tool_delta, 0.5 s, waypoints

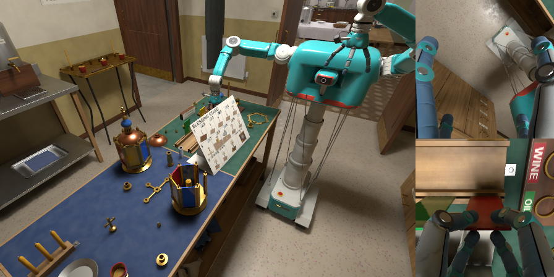R 43 715 1248, 0 100 0, 97 0 24, 24, tips 0 -19 123, 19 0 123, 0 19 123, -18 0 123. L 551 286 854, 0 100 0, -85 0 53, 126, tips 0 73 123, 73 0 123, 0 -73 123, -73 0 123. Base. Camera 1645, 0 60 80, 100 1 0

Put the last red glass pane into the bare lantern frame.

R500500507500500500499t500502500i497500500m500498500r502500500 L500500500500500500500 B500500500
